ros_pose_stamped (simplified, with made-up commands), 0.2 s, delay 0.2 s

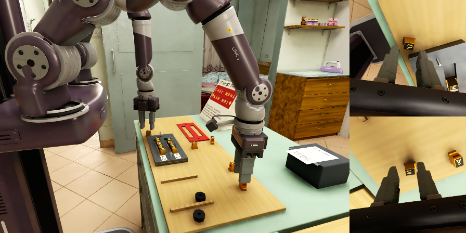R 493 -274 62, -1 -1 -100, 26 97 -1, 32. L 295 124 66, -1 0 -100, 87 -50 -1, 32. Base. Camera 204 -662 375, 25 91 -32, 97 -26 0
right_pose: {position: {x: 0.4929, y: -0.2736, z: 0.0618}, orientation: {x: -0.129, y: -0.992, z: 0.003, w: 0.003}}
right_gripper: {position: 0.0321}
left_pose: {position: {x: 0.2947, y: 0.1236, z: 0.0656}, orientation: {x: -0.865, y: -0.502, z: 0.005, w: 0.003}}
left_gripper: {position: 0.0321}
base: {forward: 0.0000, left: 0.0000, turn_left: 0.000}

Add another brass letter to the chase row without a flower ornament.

right_pose: {position: {x: 0.4938, y: -0.2731, z: 0.0619}, orientation: {x: -0.128, y: -0.992, z: 0.003, w: 0.003}}
left_pose: {position: {x: 0.2955, y: 0.1232, z: 0.0619}, orientation: {x: -0.862, y: -0.506, z: 0.002, w: 0.006}}
base: {forward: 0.0001, left: 0.0000, turn_left: 0.000}
